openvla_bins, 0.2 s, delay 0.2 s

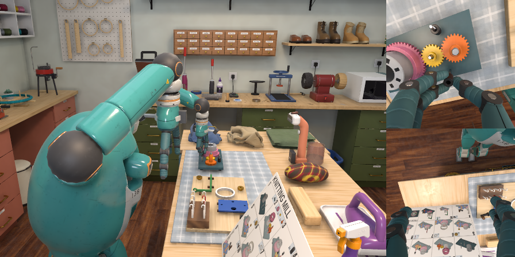R -62 81 804, 0 95 31, 9 -30 95, 126, tips 0 -75 146, 12 74 147, -12 74 147. L 42 114 1534, 1 94 35, -38 32 -87, 3, tips 0 10 145, 12 -11 146, -12 -9 146. Base. Camera 1540, 1 -95 -30

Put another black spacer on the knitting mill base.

128 128 128 128 128 128 255 128 128 128 128 128 128 128 128 128 128 132 129 128 128 128 0 128 128 128 128 128 128 128 128 128 128 128 128
